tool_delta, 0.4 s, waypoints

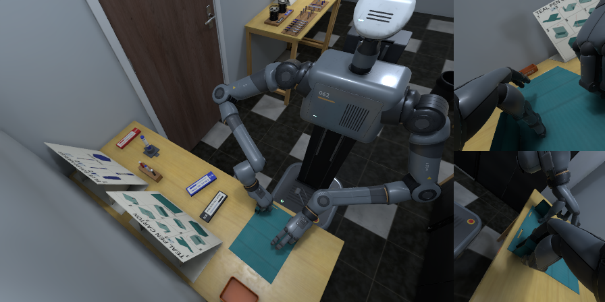R 61 991 399, -8 100 -1, 75 5 -66, 15, tips 16 30 123, 25 62 124, 6 62 124, -13 42 59. L 128 985 258, -42 89 -16, 58 39 72, 96, tips 17 12 121, 29 -106 123, 6 -107 125, -13 -40 67. Base. Camera 1021, -8 81 58, 99 10 0

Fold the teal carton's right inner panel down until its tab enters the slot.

R500501510500502500499t500502500i500500500r500499504 L498502504501500500500t500505498i500501500m500500500r500500500
